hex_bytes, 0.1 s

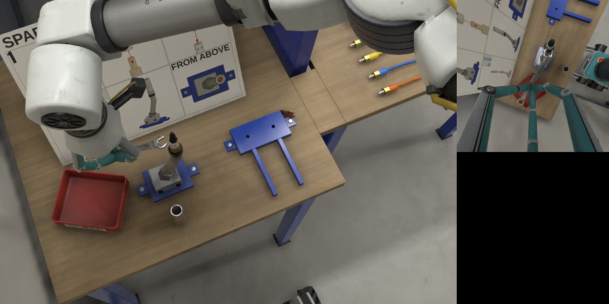R -182 770 294, -3 99 11, 22 12 -97, 0, tips 0 -13 199, 4 0 199, -3 1 198. Camera 980, 1 93 37, 100 -1 0

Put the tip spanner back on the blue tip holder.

7E57F0754800800800B97800800800800800800800800800
